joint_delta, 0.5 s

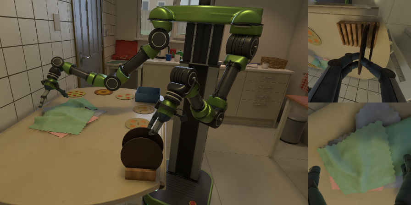R joints 68 39 72 38 -94 117, 377 -771 880, 0 0 -100, -100 -6 0, 126, tips 0 -97 131, 12 98 132, -12 97 132. L joints -23 24 113 -4 -99 -132, 557 -37 978, -3 -46 -89, 95 27 -17, 0, tips 0 9 144, 12 -6 146, -12 -6 146. Torso joints 547. Base. Camera 1146 203 1342, -86 -35 -36, -40 92 6

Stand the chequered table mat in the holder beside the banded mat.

R498503494498503500500t500498499i500500500m500500500 L491476497486535502501t500473483i500524487m500523487 T499 B500500500
